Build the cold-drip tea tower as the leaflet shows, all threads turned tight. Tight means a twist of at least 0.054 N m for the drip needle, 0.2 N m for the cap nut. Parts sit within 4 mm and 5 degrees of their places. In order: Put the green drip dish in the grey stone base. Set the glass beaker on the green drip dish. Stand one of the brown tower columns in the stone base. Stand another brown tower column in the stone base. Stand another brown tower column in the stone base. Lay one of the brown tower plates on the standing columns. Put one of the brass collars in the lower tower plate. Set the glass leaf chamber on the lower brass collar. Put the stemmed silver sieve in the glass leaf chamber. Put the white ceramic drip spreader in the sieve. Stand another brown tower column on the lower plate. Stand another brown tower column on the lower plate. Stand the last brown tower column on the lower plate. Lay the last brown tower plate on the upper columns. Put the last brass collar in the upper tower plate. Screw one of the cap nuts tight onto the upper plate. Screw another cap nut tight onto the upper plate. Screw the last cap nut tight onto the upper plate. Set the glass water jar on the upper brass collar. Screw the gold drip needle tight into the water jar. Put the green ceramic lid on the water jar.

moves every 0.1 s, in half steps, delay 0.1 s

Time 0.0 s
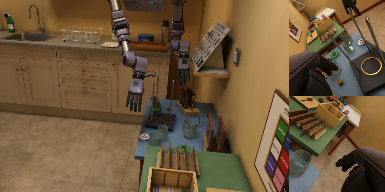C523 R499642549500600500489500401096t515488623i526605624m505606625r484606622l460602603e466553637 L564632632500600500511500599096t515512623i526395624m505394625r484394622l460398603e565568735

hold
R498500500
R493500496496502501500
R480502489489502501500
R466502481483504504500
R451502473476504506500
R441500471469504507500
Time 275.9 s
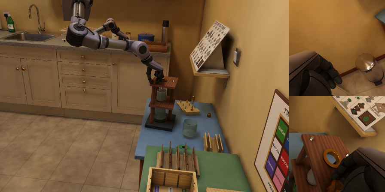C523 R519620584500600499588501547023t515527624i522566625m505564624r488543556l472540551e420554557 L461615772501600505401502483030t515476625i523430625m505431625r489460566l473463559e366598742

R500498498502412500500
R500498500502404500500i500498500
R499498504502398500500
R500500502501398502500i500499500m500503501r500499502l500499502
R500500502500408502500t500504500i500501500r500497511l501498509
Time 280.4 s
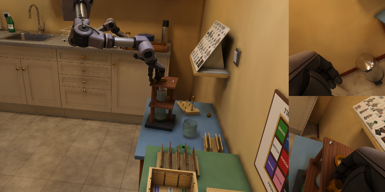C523 R519620584500600499556501583026t515526624i522568625m505567625r489540563l473538557e427555559 L461615772501600506401502483030t515476625i523430625m505431625r489460566l473463559e366598742

R501498504501396502500i500501500r500500503l500500503
R501498504501408502500t500504500m500497500
R500498502500428502500i500501500m500496500
R498500501500472502500t500504500
R498500501500520502500t501506498i500496499m500498499
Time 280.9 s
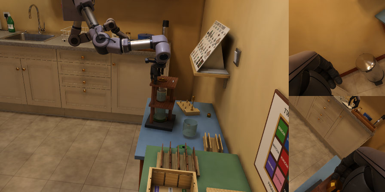C523 R520619584501600500482500598023t515529624i522569625m505564625r489540566l473538560e448568576 L461615772502600506401502483030t515476625i523430625m505431625r489460566l473463559e367598742

R498500500500562502500t502520493i499489497m500492496r500500498l500500498
R498500500500588502500t504530488i499484496m500487494r500500497
R500500500500602500500t505533485i499483495m500484492l500500497
R500498500500604498500t505536482i499482493m500482491r500500497
R500498500502596499500t505535483r500500497l500500498
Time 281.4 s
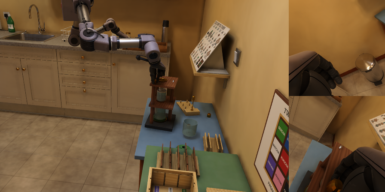C523 R519620584499600498548502588017t515532623i522565625m505563624r489540563l473538557e433561564 L461615772501600505401502483030t515476625i523430625m505431625r489460566l473463559e366598743

R500498500502588499500t505533484i499483494m500483492l500500498
R502498500500584498500t505531486i499484495m500484493r500500497l500500498
R501498502500584498500t504529488i499485496m500486494l500500498
R503498503500584498500t503526489i499487496m500488494r500501497l500501498
R504498501500592498500t503523491i499489497m500489495l500501498
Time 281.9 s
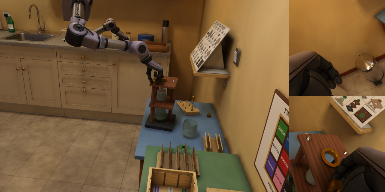C523 R519620584499600500596501526017t515532623i522565625m505563624r489540559l473538554e419554557 L461615772501600505401502483030t515476625i523430625m505431625r489460566l473463559e366598742

R504498499500598498500t503521492i499490497m500491496r500501498l500501498
R504498499499602498500t503519493i499491497r500501499
R504498499498604500500i499492498m500492497r500501499l500501499
R504498499500602502500r500501499l500501499
R504498499500606502500t503524491i499491497m500492496l500501499
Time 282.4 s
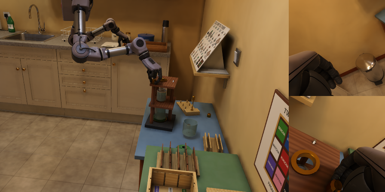C523 R519620584501600501581500441018t515530624i522565625m505562624r488542556l472539552e417582580 L461615772501600506401502483030t515476625i523430625m505431625r489460566l473463559e367598742

R502498499498604501500r500501500
R502498499498600501500t503521493i499493498m500493497
R502498499500588502500t502509498i500497499m500497499
R502498499499572504500t501500500i500501500m500500501r500499500
R502498499499542504500t501499500m500501500
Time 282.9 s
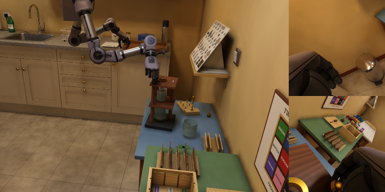C523 R519620584502600501507501400019t514529624i522564624m505562624r488543556l472540551e436593607 L461615772502600506401502483030t515476625i523430625m505431625r489460566l473463559e366598742

hold
Rt501501499i500502500m500501499
R500500500t501499499i500503500m500502499
Rt500501499i500501500m500501500
R500500500500482500500i500499500
